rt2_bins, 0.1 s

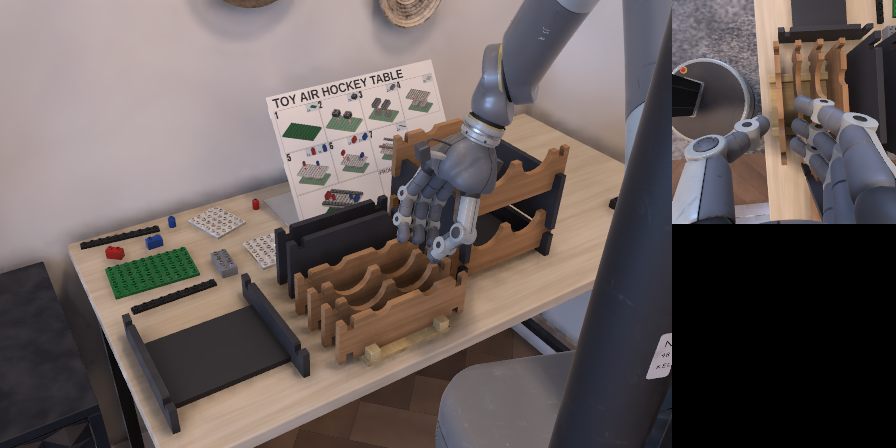R 518 63 196, -8 39 -92, 97 23 1, 27, tips 0 -30 176, 30 20 178, 0 20 178, -30 20 178. Camera -296 370 797, 82 -16 -56, -19 -98 0

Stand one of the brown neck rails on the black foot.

0 127 132 122 123 123 134 221 128 123 127 128 127 127 128 127 127 128 127 127
